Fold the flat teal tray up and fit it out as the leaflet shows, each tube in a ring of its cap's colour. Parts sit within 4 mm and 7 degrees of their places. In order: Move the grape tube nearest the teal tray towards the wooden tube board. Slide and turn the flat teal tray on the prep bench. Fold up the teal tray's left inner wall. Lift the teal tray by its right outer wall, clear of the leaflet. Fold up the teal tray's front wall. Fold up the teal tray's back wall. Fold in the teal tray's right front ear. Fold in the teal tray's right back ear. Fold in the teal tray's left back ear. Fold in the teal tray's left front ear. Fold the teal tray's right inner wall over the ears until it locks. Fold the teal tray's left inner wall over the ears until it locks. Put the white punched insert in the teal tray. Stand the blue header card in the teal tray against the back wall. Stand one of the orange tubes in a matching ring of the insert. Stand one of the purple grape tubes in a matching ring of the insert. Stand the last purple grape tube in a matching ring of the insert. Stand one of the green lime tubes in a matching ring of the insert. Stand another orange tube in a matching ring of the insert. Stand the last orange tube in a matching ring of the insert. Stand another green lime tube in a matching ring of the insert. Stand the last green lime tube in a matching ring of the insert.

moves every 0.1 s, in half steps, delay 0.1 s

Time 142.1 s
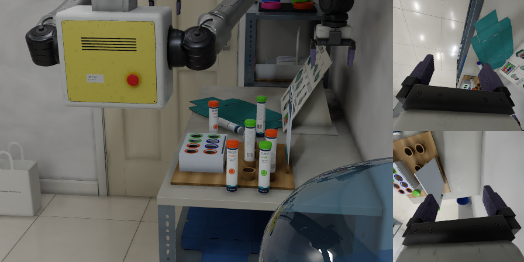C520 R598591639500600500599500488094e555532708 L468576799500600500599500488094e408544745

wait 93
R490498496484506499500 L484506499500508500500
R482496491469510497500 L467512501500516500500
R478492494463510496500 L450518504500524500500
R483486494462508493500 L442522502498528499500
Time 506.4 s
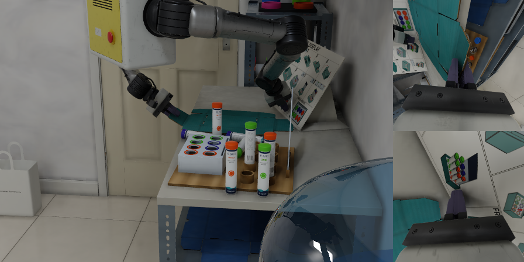C520 R586661757547577543588453490000e573575672 L481665744578562489439579511007e416609820

hold
hold
hold
hold
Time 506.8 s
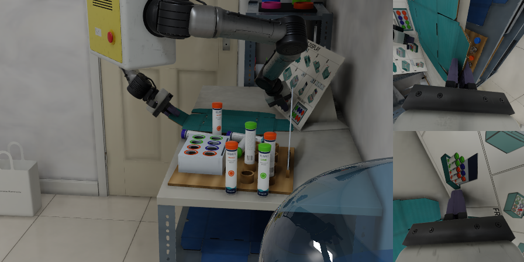C520 R586661757547577543588453490000e573575672 L481665744578562489439578511007e416609820

hold
R518506497
hold
L501512498
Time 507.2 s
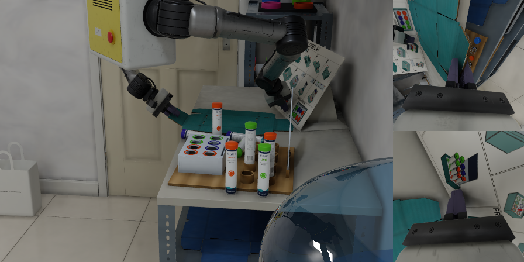C520 R586661757547577543588453490000e573575672 L481665744578562489439579511007e416609820

L498514499
R521508497 L497512498
L496512500
L494512499
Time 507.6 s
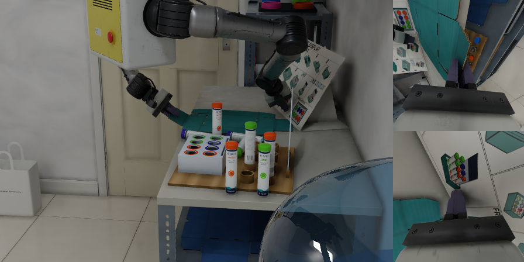C520 R586661757547577543588453490000e573575672 L480665744578562490439578511008e416609820

R523508498
hold
L499510497
hold
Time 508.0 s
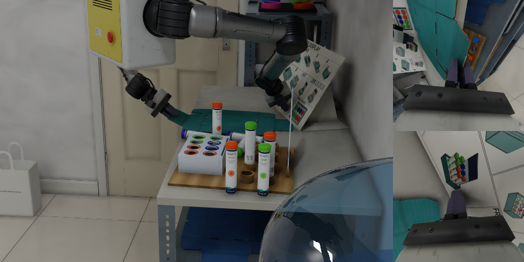C520 R586661757547577543588453490000e573575672 L479665745578562490439578511009e415609820

R521508497499500497500
hold
hold
hold
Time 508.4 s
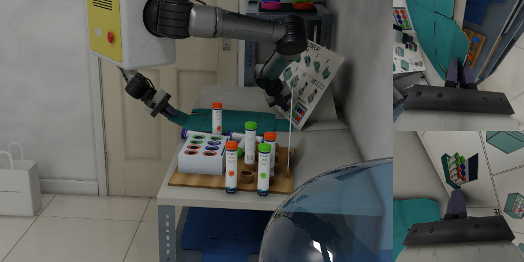C520 R586661757546577543588453490000e573575673 L479665745577563490438578511009e415609820

hold
hold
hold
hold
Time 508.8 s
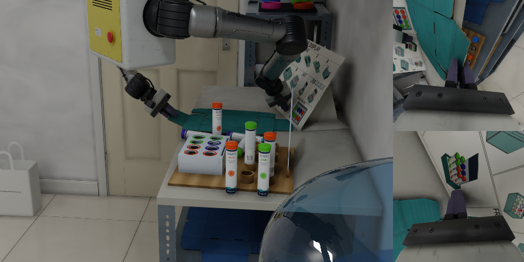C520 R586661757547577543588453490000e573575673 L479665745577563490438578511009e415609820

R521508497
hold
hold
hold
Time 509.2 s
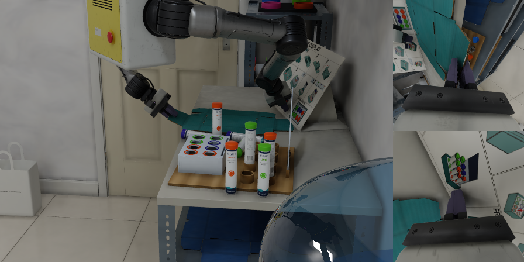C520 R586661757546577543588453490000e573575673 L479665745577563490438578511009e415609820

hold
hold
hold
hold
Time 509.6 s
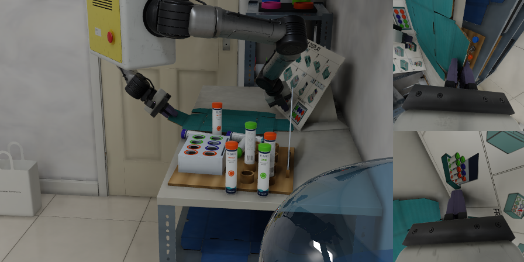C520 R586661757547577543588453490000e573575673 L479666745577563490438578511009e415609820

R521508497 L505506496
L503508495
L501508494
L501508494
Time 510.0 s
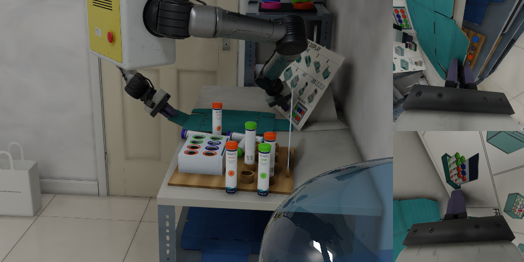C520 R586661757546577543588453490000e573575673 L478665745577563490438578511009e414609820

R523508498 L500508496
L500508496
hold
hold
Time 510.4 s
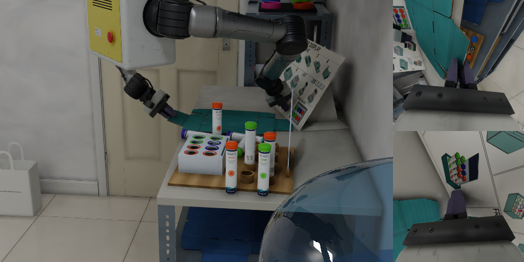C520 R586661757546578543588453490000e573575673 L477666745577563490438578510009e414609820

hold
hold
hold
hold
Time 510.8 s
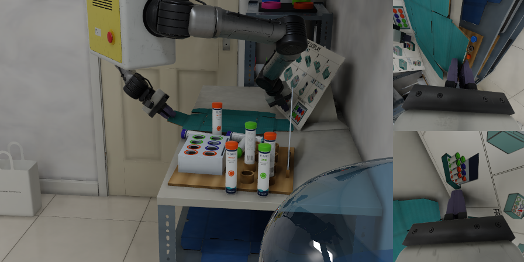C520 R586661757547578543588453490000e573575673 L477666745577564490437577510008e414609820

hold
hold
hold
hold
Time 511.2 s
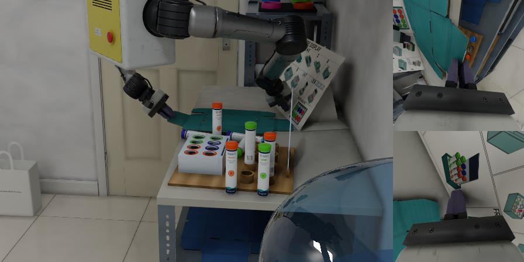C520 R587661757547577543588453490000e573575673 L476666745576564490437577511008e414608821

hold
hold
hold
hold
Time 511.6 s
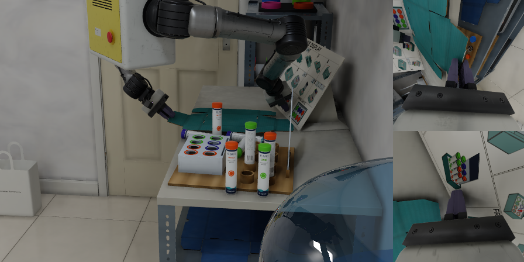C520 R587661757547577543587453490000e573575673 L476666745576564490437577511007e413608821

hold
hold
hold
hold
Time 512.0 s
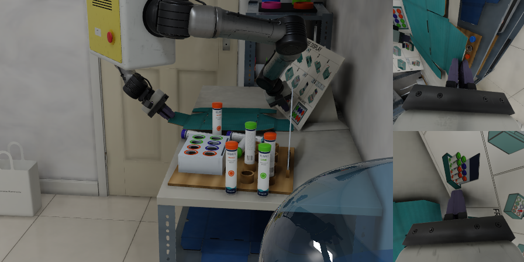C520 R587661757547577542587452490000e573575673 L476666745576565490436576511006e413608821

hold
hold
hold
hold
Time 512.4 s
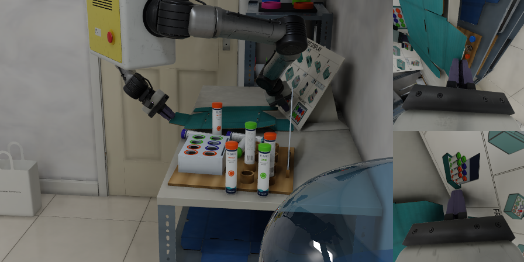C520 R587661757547577543587452490000e573575673 L477666745575565490436576510004e414608821

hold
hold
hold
R517508496
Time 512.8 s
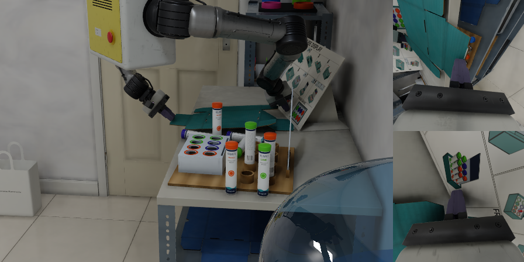C520 R587661757547577543587452490000e573575673 L477667745575565489436576509000e414609820

hold
hold
hold
hold
